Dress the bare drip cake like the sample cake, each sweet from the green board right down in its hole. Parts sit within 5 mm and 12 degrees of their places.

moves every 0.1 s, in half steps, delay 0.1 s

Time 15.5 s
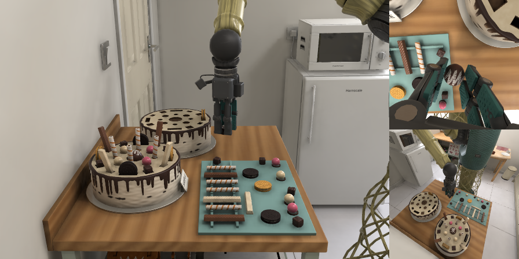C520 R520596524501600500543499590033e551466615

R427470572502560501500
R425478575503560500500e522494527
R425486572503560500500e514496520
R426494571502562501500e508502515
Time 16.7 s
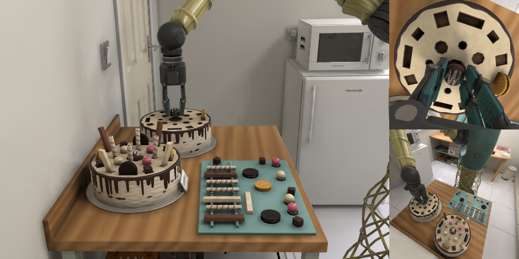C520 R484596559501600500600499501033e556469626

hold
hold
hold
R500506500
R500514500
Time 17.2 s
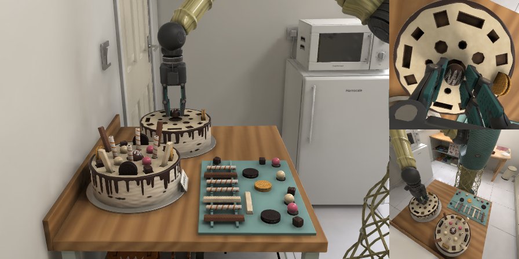C520 R484596559501600501600499501033e556469626

R500516500
R501514498
R501510498
R501506498
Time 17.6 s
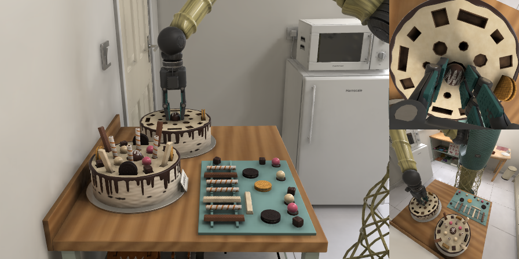C520 R484599559501600501600499501033e555470625

hold
hold
hold
R501500498500500500513
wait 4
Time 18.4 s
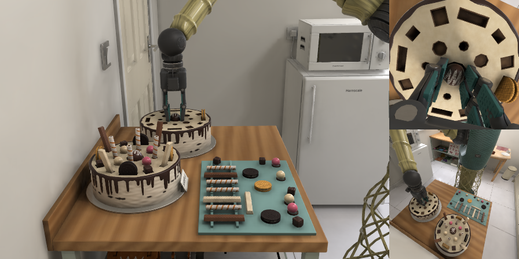C520 R484600559501600501600499501033e555470625

hold
hold
hold
R500492500
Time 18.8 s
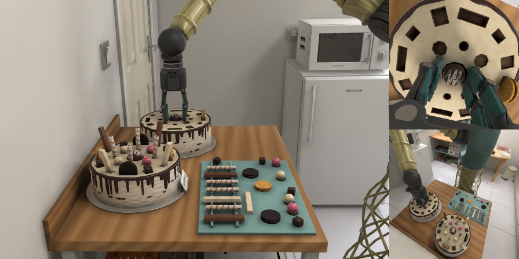C520 R484600559501600501600499502046e555470625

R500482500
R505476494500494503500
R510474485502484507500
R522474469507472511500
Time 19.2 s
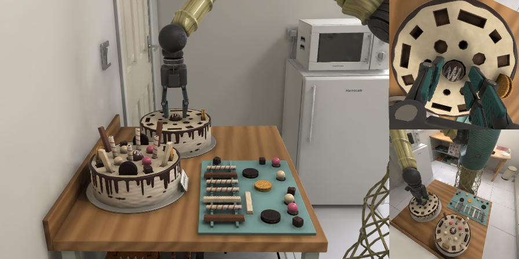C520 R485596559500600501600500505046e556469626

R537478445512460513500
R550482427517452514489e497446439
R556490416517450514500e493446423
R560498412517452514500
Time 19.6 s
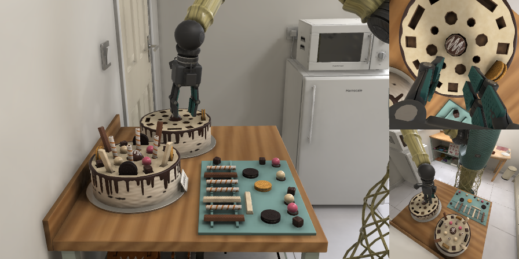C520 R493592546488599508593508536043e557461618

R560506412518452513500
R559514413521452510500
R559522413523454510500
R552532421523456510500
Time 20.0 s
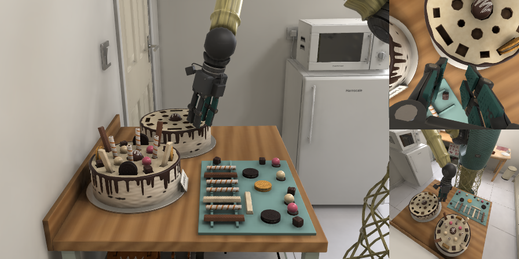C520 R506594527475595516573508568035e554451596

R545542436522460508500
R529542457516470506500
R514536480509484502500
R504524495503492500500
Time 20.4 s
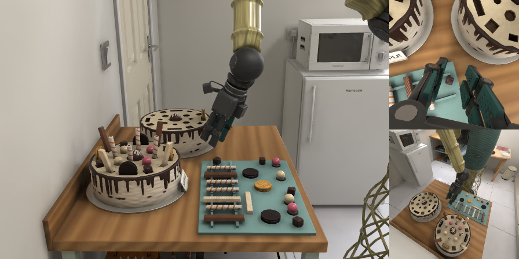C520 R514602515464591522552500585035e549450571

hold
R500500500500500500500
hold
hold
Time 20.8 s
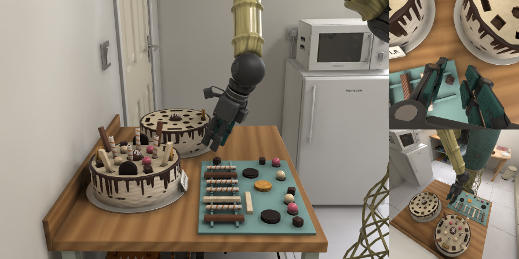C520 R514605515464591522551500586035e547452568

hold
R497518503500500500489
R495536503
R496546502
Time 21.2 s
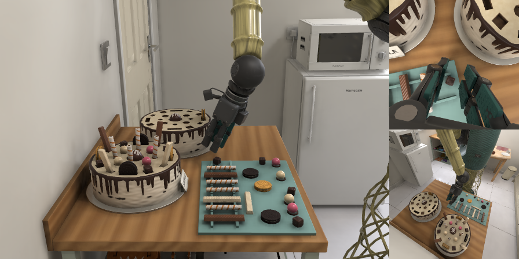C520 R514607515464591522551500586024e546453568

R497542500
R500528500
R500512500500500500489
R500504500
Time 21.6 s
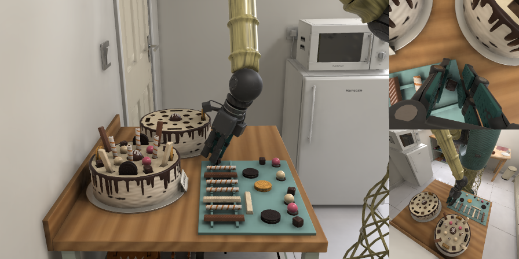C520 R513615516464591522551499586021e542459565

hold
hold
R500498500
R500486500500500500496
R500468503500502500500
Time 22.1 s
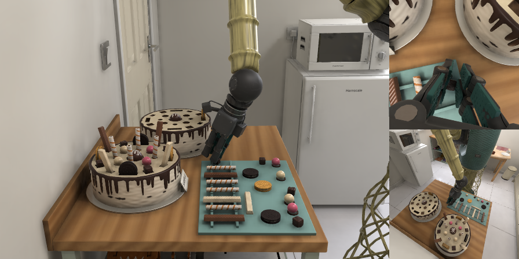C520 R513615516464591522551499586016e542459565

R498440514500508500500
R495418533498514499500
R490410557498516499500
R486414578500520500500
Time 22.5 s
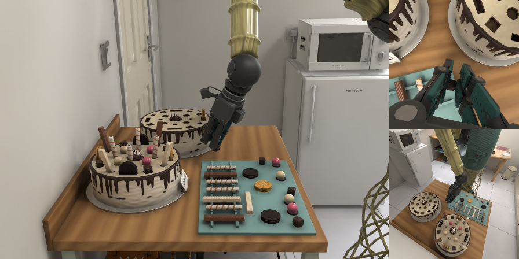C520 R512603519466591523556500583016e548451572

R482426592501522498500
R479438601501522498500
R478450608501524498500
R479462614503526500500
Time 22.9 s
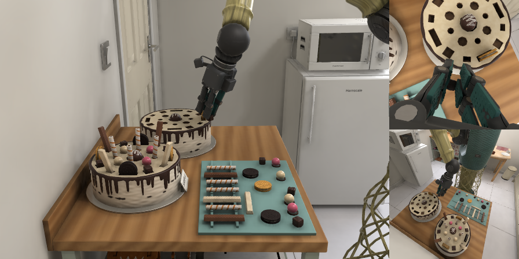C520 R508587538470591527567500574016e560441592

R478482618503526500500
R478500615502526501500
R479528598503524503500
R486552575504520501500
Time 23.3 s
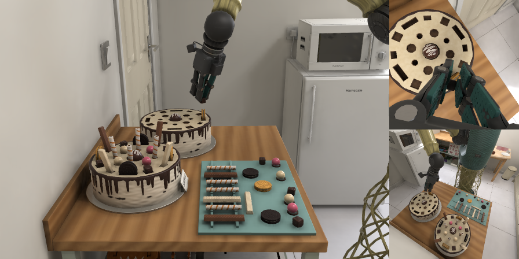C520 R504582563476592532580500560016e568441610

R492552540504512501500
R498538514
R502520501
hold
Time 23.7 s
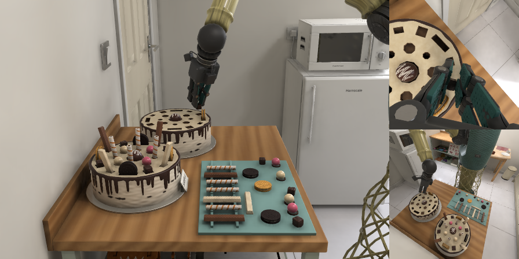C520 R502592574479591536586499552016e564446611

hold
hold
R500508500500502500500
R500514500
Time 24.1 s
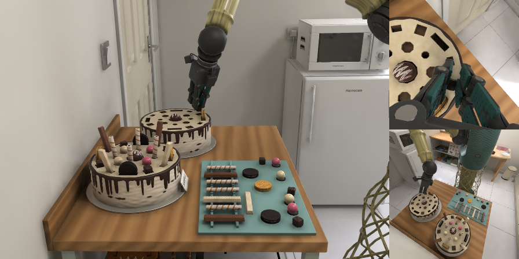C520 R502593574479591536586499552016e563447611

R501516498
R501516498e492512503
R501512498
R500508500
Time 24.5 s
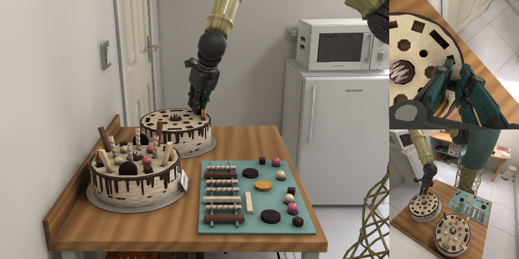C520 R502597574479591537586499551016e561449610

hold
hold
R500502500500500500510
R500502500500500500508
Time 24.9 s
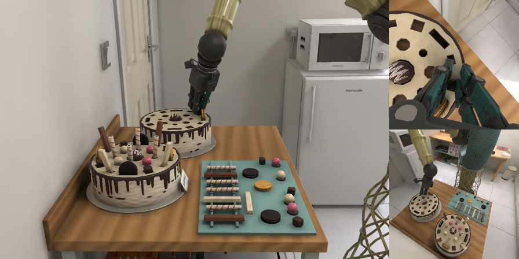C520 R502597574479591536586499551015e561450611

hold
hold
R501496498
R501484498
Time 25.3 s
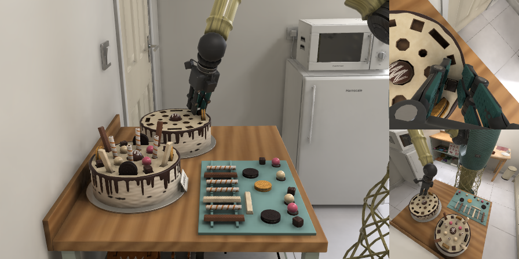C520 R502598574479591536586499551024e561450611

R503470497498498499500
R513450485497492495500
R529436469496484489511
R548444444493478486500
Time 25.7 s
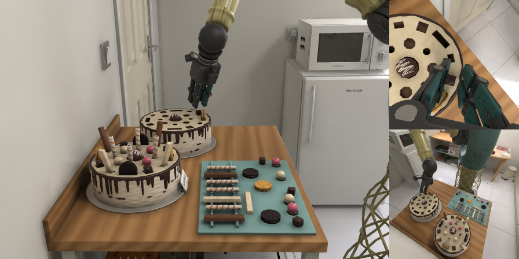C520 R504590572480592534584498555024e565447613

R564462423490474484500
R573482415492474482500
R576496412490474484500
R575508409490476487500
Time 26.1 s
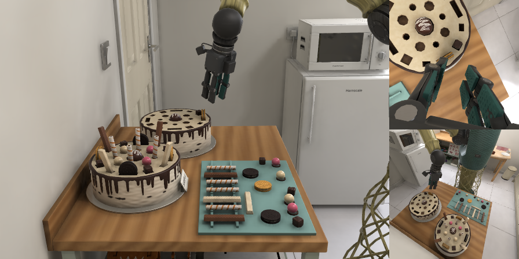C520 R518582555485596525571493570035e570442615

R577514410490476487500
R576520412490476487500
R574528413488476487500
R573534415488476487500
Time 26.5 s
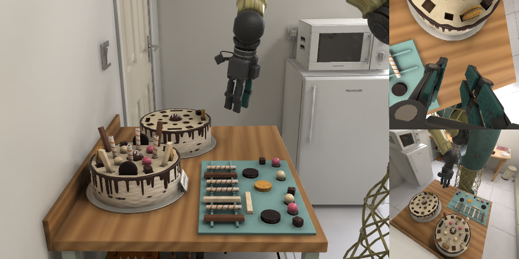C520 R534585536491598516557492582035e566443609

R573540415489476488500
R570548415488476490500
R566556420487476491500e450532436
R557564433487478491500e449538440
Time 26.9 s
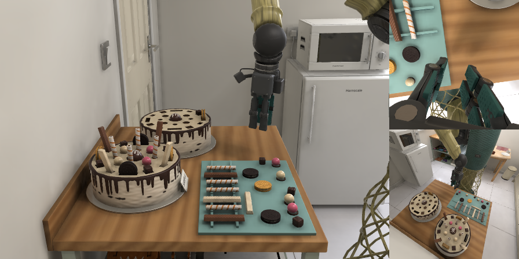C520 R549594518496600507541495591035e557448598

R546566450488480492500
R528554471491486495500
R512538486
R504518495
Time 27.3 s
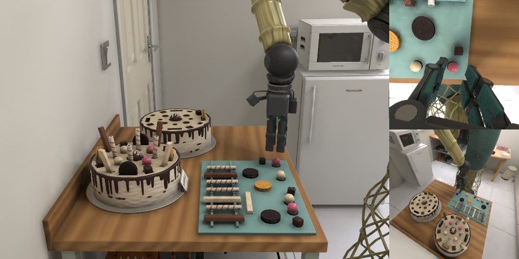C520 R557607510500600501529499596035e547455586

R501506498498500499500
hold
hold
R500516500500500500495
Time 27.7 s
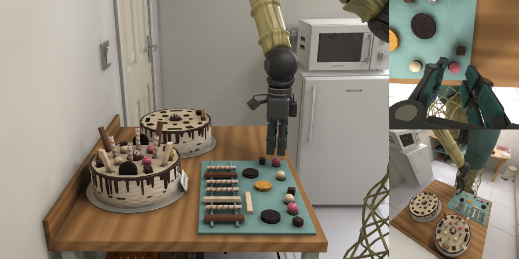C520 R557608509500600500529500596035e546457585

R500532500
R501540498
R501536498
R503524500
